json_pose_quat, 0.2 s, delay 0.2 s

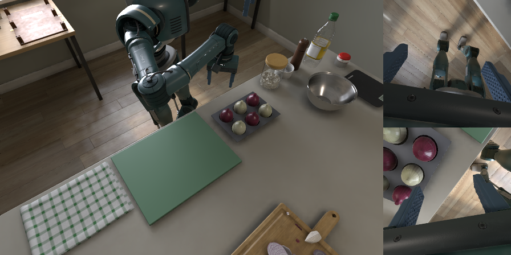R 384 -205 1099, 0 -1 -100, -97 -23 1, 74. L 380 163 1230, 0 0 -100, 0 -100 0, 110. Base. Camera 556 -894 1748, -23 54 -81, 92 39 0
{"right": {"position": [0.384, -0.205, 1.099], "rotation": [0.003, 0.783, -0.622, 0.000], "gripper": 0.074}, "left": {"position": [0.380, 0.163, 1.230], "rotation": [0.000, -1.000, 0.000, 0.000], "gripper": 0.110}, "base": [0.000, 0.000, 0.000]}

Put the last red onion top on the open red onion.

{"right": {"position": [0.378, -0.202, 1.099], "rotation": [0.003, 0.783, -0.622, -0.002]}}
